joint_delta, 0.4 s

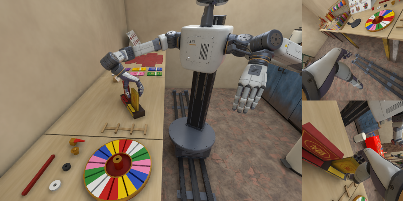R joints 73 43 -66 79 113 -99 -118, 547 -203 116, 22 25 -94, -86 50 -7, 43, tips 15 17 124, 21 76 125, 4 75 125, -13 75 122, -27 75 110. L joints 63 70 -43 126 66 -88 47, 491 299 217, 1 0 -100, -100 1 -1, 96, tips 15 13 123, 21 -106 124, 4 -106 125, -13 -107 121, -28 -104 102. Torso joints 615. Base. Camera 1056 295 525, -68 -50 -54, -58 82 -4

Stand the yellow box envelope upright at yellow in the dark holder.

R507500504501504493506499t501501500i500500500m500500500r500501500l500502499 Lt500501500i500500500m500500500r500500500l500500500 B500500500
